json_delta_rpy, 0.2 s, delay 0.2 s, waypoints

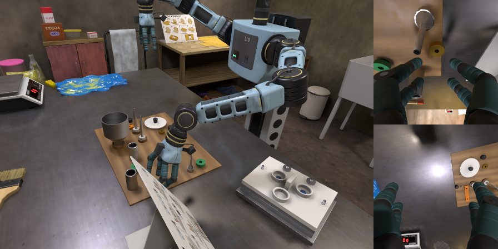R 525 -169 334, 0 0 -100, 0 100 0, 112, tips 19 -66 131, 19 66 131, -19 66 131, -19 -66 131. L 625 408 61, 42 7 -91, -16 99 0, 40, tips 19 28 131, 19 -28 131, -19 -28 131, -19 28 131. Base. Camera 727 911 578, -30 -79 -53, -94 34 4

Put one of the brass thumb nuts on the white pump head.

{"right": {"position": {"x": -0.1, "y": 0.4, "z": 0.1}, "rotation": {"roll": 0.0, "pitch": -0.1, "yaw": 0.0}}, "left": {"position": {"x": -0.1, "y": 1.5, "z": -14.0}, "rotation": {"roll": 0.0, "pitch": 0.0, "yaw": -0.1}, "index": {"index_x": 0.0, "index_y": -0.4, "index_z": -0.1}, "middle": {"middle_x": 0.0, "middle_y": 0.0, "middle_z": -0.1}, "ring": {"ring_x": 0.0, "ring_y": 0.3, "ring_z": -0.2}}, "base": {"forward": 0.3, "left": 0.0, "turn_left": 0.0}}
